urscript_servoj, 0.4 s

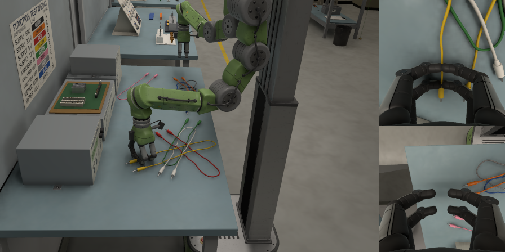R joints 64 -28 83 47 134 128 -20, 250 -545 94, 0 0 -100, -1 100 0, 20, tips 18 -18 131, 18 18 130, -18 18 130, -18 -18 130. L joints 18 -10 28 84 134 128 59, 424 310 -4, -1 1 -100, -54 84 1, 0, tips 19 5 129, 18 -5 129, -18 -8 128, -18 7 128. Torso joints 796. Base. Camera 354 1445 781, -7 -87 -49, -100 5 5
servoj([1.1152, -0.4867, 1.4485, 0.8223, 2.3404, 2.2353, -0.3526]) # right
rq_move(215) # right
set_thumb([0.018, -0.018, 0.131]) # right
set_index([0.018, 0.018, 0.130]) # right
set_middle([-0.018, 0.018, 0.130]) # right
set_ring([-0.018, -0.018, 0.130]) # right
servoj([0.3127, -0.1813, 0.4965, 1.4694, 2.3325, 2.2407, 1.0277]) # left
rq_move(255) # left
set_thumb([0.019, 0.005, 0.129]) # left
set_index([0.018, -0.005, 0.129]) # left
set_middle([-0.018, -0.008, 0.128]) # left
set_ring([-0.018, 0.007, 0.128]) # left
set_torso([0.796])
set_base([0.000, 0.000, 0.0000])

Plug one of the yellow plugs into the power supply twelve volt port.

servoj([1.1161, -0.4873, 1.4488, 0.8227, 2.3407, 2.2352, -0.3533]) # right
rq_move(214) # right
servoj([0.3132, -0.1875, 0.5077, 1.4740, 2.3210, 2.2583, 1.0159]) # left
set_thumb([0.019, -0.006, 0.122]) # left
set_index([0.018, 0.013, 0.117]) # left
set_middle([-0.018, 0.009, 0.118]) # left
set_ring([-0.018, -0.010, 0.118]) # left
set_base([0.000, 0.000, 0.0001])
